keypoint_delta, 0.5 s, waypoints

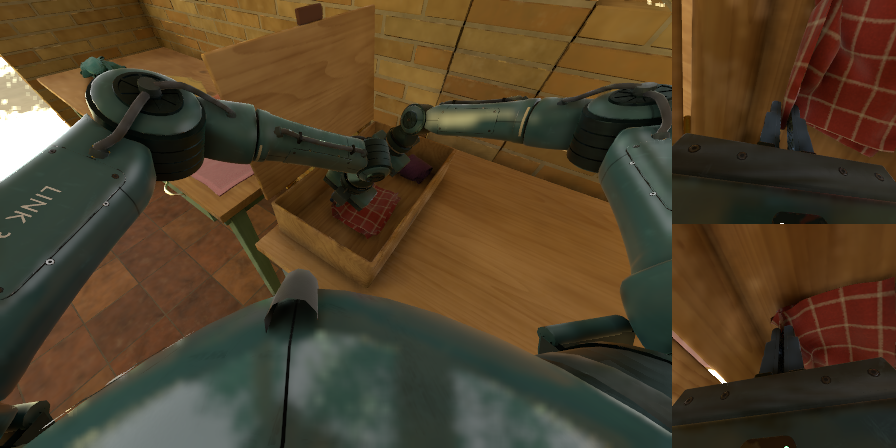R 91 432 520, -44 88 17, 68 45 -58, 3. L 3 427 413, -30 88 38, 75 46 -48, 10. Base. Head -8 52. Camera 493, 0 79 61, 100 0 0

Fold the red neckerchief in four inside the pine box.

R501504502500500501494496506 L497505501491495505505504496 B500500500
